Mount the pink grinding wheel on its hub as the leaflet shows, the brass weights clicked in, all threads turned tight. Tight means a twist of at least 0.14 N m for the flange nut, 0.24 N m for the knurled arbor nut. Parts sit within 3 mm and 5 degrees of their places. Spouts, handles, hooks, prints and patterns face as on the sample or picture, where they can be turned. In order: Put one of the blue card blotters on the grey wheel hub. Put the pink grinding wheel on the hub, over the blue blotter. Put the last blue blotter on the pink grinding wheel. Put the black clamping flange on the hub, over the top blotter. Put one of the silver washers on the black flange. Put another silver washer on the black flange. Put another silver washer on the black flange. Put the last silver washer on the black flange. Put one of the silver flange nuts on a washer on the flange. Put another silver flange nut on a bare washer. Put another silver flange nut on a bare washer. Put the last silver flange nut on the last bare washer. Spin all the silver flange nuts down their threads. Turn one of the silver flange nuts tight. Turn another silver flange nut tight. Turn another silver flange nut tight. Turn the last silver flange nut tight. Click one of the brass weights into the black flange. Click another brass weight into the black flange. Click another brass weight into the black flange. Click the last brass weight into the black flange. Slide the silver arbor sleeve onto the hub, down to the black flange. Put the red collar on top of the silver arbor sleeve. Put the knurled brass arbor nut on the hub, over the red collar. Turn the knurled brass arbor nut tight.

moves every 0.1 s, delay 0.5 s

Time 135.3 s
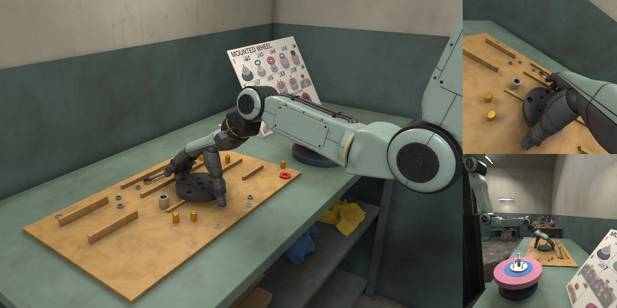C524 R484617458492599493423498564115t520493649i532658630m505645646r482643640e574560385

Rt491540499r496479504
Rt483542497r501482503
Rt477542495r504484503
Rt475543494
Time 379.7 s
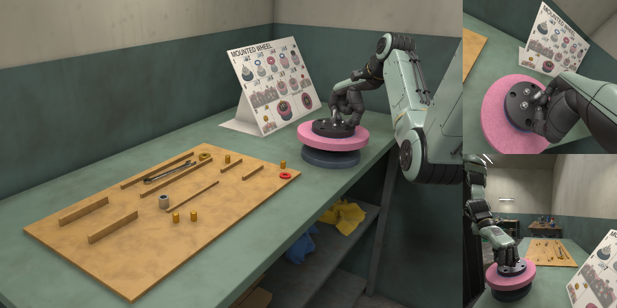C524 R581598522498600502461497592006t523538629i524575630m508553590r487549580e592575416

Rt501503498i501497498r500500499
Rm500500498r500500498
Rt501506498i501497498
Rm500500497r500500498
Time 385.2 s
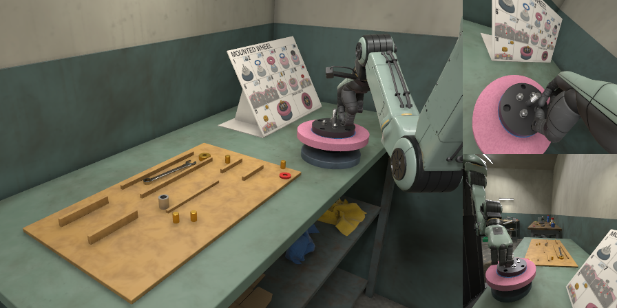C524 R582598521500600502513498599000t522541629i525568631m508553586r487549577e586577412

hold
Rt502511494i501490494
hold
Rt502513494i502489494r500500499
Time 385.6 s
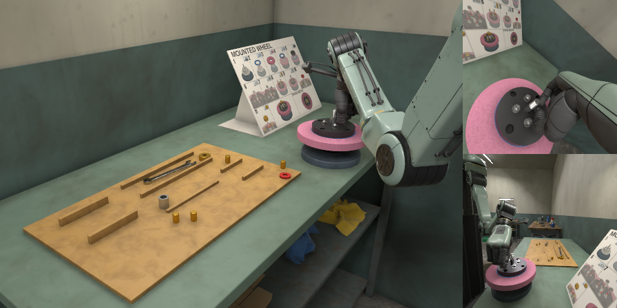C524 R582598521501600502560498580000t522541629i525567631m508553585r487549575e581575415

R499501500
R499501501t503514493i503488493m500500499
hold
Rt503515493i502486492
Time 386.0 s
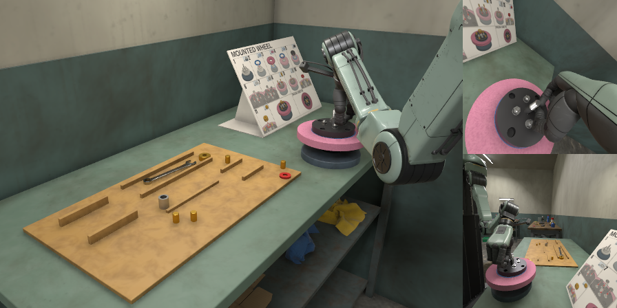C524 R582598521502600502563498578000t522541629i525567631m508553584r487550574e580575416

hold
R500501501t503516492i501486491m500500499r500500499
hold
Rt504517491i504484490
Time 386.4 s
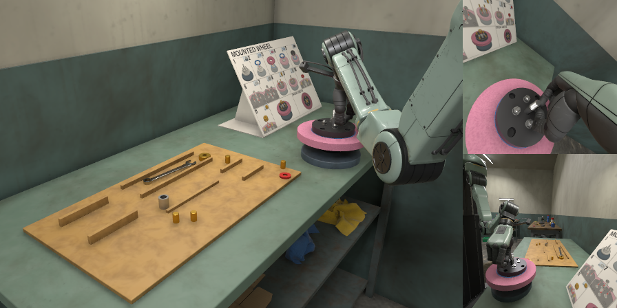C524 R582598521502600502563497578000t521542629i525567631m508553583r487550574e580575416

R500501500
Rm500500499
Rt502509496i502492496
Rt499500500i500499500m500500501
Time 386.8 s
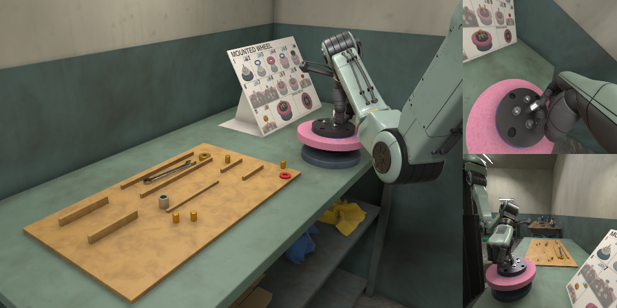C524 R581598521502600502563497578000t521541629i524567632m508553583r487550574e580575416

R499501501500489500500t500499500i500501500m500500501
R499502502500474500500
R500502501500466500500t501498500i500502500
R501500501500464500500t500498500i500502500
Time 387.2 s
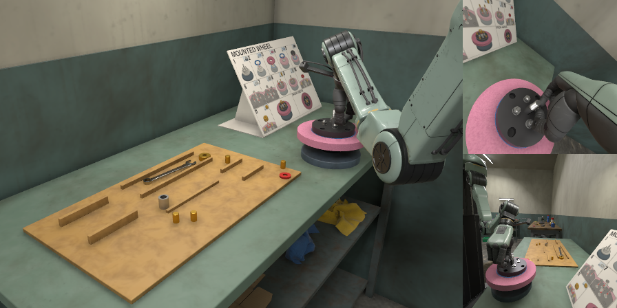C524 R581598521502600502563498578000t522541629i524567632m509553581r487550573e580575416

R500500501500464501500t499495500i499505500
R500500502500464501500
R500500502500464500500t500499500i499504500m500500503r500499503
R500499501501466501500t501502500i500501499m500500505r500499505
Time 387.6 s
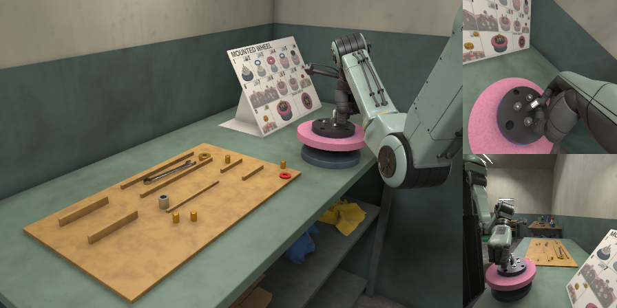C524 R581598521501600502541498591001t522540629i524569632m509553582r487550573e582576413

R500499500501478501500t501503500m499500506r500499505
R500499500500492501500r500500504
R500499500
Rm500500501
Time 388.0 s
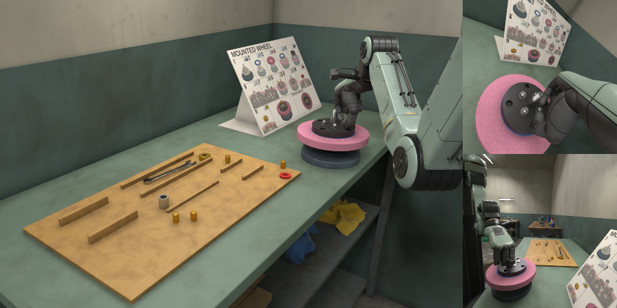C524 R581599522501600501493499600007t521536629i524573632m509553582r487550573e588577412

R500500500500500500500
Rm500500501
hold
hold
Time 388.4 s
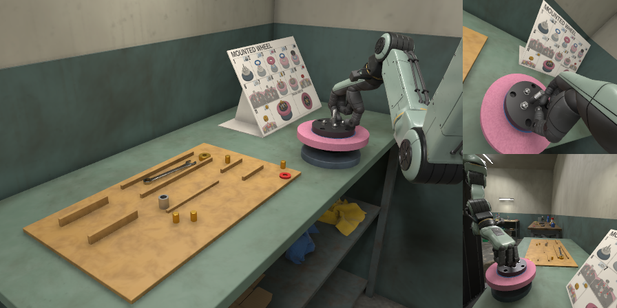C524 R581599522500600502461498592005t522538629i524574631m508552588r487548578e592575416

hold
hold
hold
R501500499
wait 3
Rt500503500i500497500
Rt500505500i500495500
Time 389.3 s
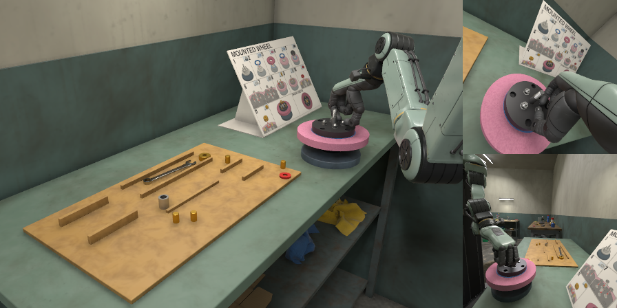C524 R581599522499600502461498592005t522539629i524574631m508552589r487549579e592575416

Ri501495500
Rt500499500i501495500
Rt500498499i501495500
Rt501503498i501496498
R500500500500507500500m500500499r500500499
R500500499500521500500t500506498i500497498m500500498r500500498
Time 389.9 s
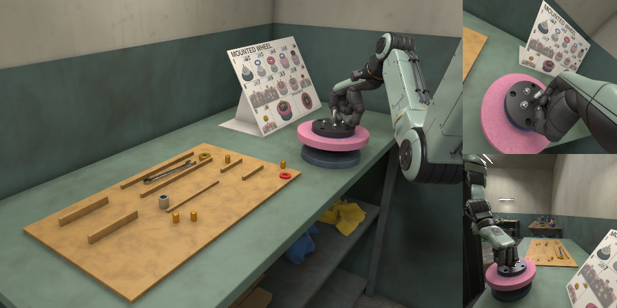C524 R581599522499600502461498592003t522540629i524573631m508552589r487549579e592575416

R500500499500531500500i500496498m500500497
R500500499501535500500t501506498r500500498
R500500499501535499500i501495497m500500498
R500500499500535499500t502507497i501494497r500500498
